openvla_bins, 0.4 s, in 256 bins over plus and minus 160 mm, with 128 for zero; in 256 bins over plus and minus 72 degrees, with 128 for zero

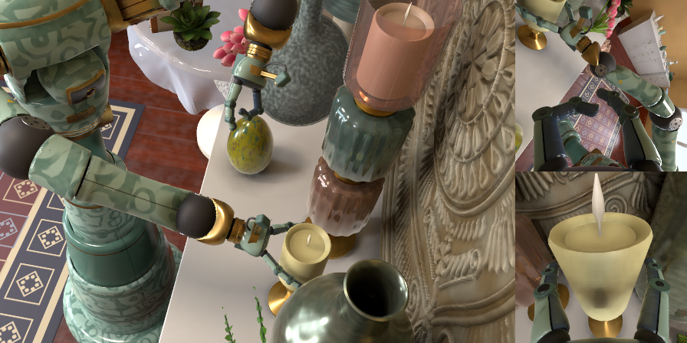R 68 126 802, 93 35 8, -24 78 -58, 83, tips 0 -51 96, 0 50 97. L -34 -69 770, -33 94 10, -66 -15 -74, 0, tips 0 0 96, 0 -7 72. Camera 902, 6 -58 -81

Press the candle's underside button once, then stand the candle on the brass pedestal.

98 117 126 128 128 128 255 128 128 128 128 128 128 128 128 128 128 128 128 0 128 128 128 128 128 128
